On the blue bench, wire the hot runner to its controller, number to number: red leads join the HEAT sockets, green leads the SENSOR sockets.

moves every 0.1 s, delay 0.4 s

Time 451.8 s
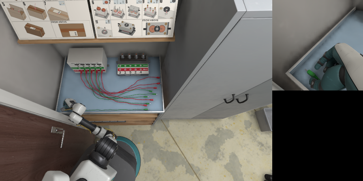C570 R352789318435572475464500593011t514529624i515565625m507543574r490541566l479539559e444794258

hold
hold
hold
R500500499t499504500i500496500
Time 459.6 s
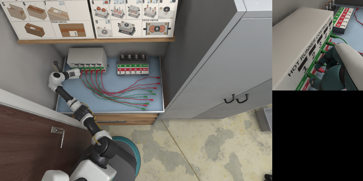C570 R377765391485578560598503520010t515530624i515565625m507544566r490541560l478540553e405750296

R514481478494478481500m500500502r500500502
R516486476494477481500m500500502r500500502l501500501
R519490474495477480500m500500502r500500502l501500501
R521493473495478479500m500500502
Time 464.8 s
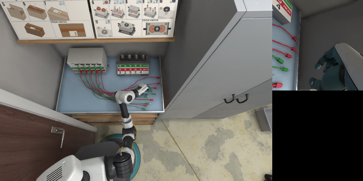C570 R517763341562578492537480591011t515529624i515565625m507543574r490540566l479539560e483783267

R498512499
hold
hold
hold
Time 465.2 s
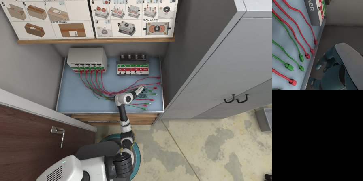C570 R514780342573568488517499599011t515529624i515565625m507543574r490540566l479539560e479788259

hold
hold
R500497499
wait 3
R499509499
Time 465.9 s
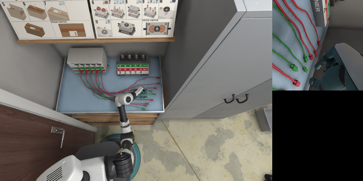C570 R514782342573567488516500599011t515529624i515565625m507543574r490540566l479539560e479789257

R500521499500499499500
R500530499
R500530499
R499523499
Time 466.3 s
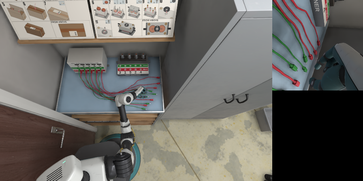C570 R514782342573567488516500599011t515529624i515565625m507543574r490540566l479539560e479789258

R499513499
R499504499
R499501499
hold
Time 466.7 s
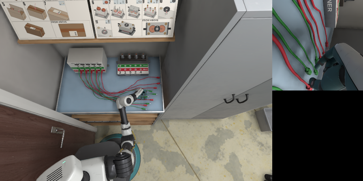C570 R515794342574567489515500599011t515529624i515565625m507543574r490540566l479539560e480791252

Rt502500500
Rt503500500
Rt502505500i500496500
R500501499
Ri500496500
R500500499t501504500i501495500
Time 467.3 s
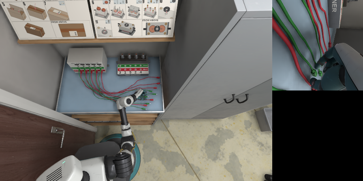C570 R514796342574567489515500599010t513529624i515565625m507543574r490540566l479539560e480791251

R499495499500501501500t501504500i501494500
R499487500501501502500i501494500
R495475506503502505500t500502500i500495500
R490464513506505511500t501512496i502487495m500500499r500500499l500500499
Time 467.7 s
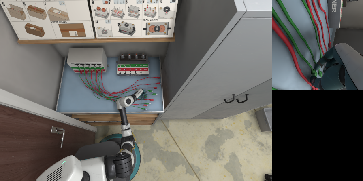C570 R514796342574566489515500599005t514533624i515563626m507543574r490540566l479539560e480791251

R482459522510508517500t503525489i505476488m500500497r500500497l500500497
R477461529512510520500t504534483i507468482l501500497
R473466534512510521500m500500497r500500497
R472472536512510522500m500500497r500500497l501501498
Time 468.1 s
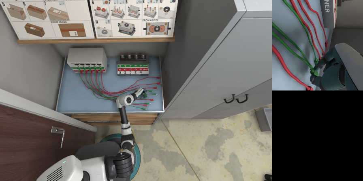C570 R513790344570571490517498599001t515535625i516559626m507543574r490540566l479539560e480790253

R471476538513511522500m500500497l501500498
R470480538514511522500m500500497r500500497l500500498
R469483538514510522500m500500497r500500497l500500498
R469485539514510523500
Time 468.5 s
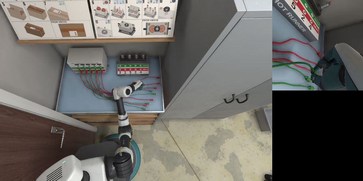C570 R503777357547588494532489594000t515538624i516557625m507543571r490540563l479539557e475782269

R469488539513511523500m500500497r500501498l500501498
R469492540513511523500
R468495539514511523500
R469498538515511523500m500501498r500501499l500501498
